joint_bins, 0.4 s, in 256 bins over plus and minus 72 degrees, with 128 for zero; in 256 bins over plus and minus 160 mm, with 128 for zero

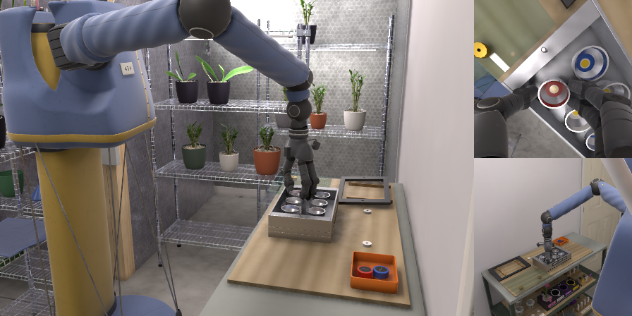R joints 101 30 -120 102 -65 4 -152, 761 -153 79, 0 0 -100, 67 -75 1, 49, tips 0 -36 177, 15 35 178, -15 35 178. Torso joints 752. Base. Camera 870 -1510 551, -21 94 -26, 98 22 -1

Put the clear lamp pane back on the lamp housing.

128 128 128 128 128 128 128 90 128 127 128 128 130 128 128 130 128 128 128 128 128
